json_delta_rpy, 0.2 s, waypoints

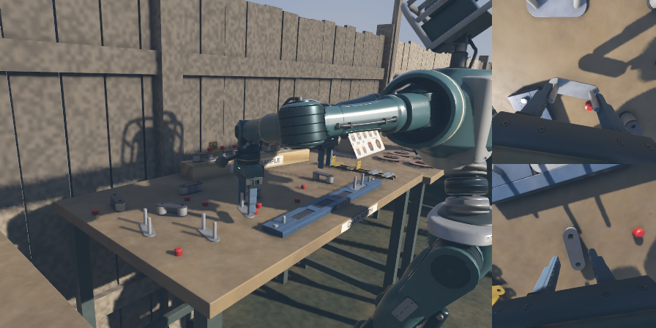R 472 -152 72, 0 -1 -100, 2 100 -1, 50. L 427 371 56, 0 0 -100, 88 -48 0, 72. Base. Camera -195 1091 417, 64 -73 -25, -75 -66 3

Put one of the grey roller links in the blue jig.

{"right": {"position": {"x": -0.2, "y": -0.3, "z": -9.9}, "rotation": {"roll": 0.0, "pitch": 0.1, "yaw": 0.0}}, "left": {"position": {"x": -58.2, "y": -145.3, "z": 30.0}, "rotation": {"roll": 0.0, "pitch": -0.2, "yaw": -35.7}, "grip": 0.57}, "base": {"forward": -0.6, "left": -0.2, "turn_left": 0.0}}
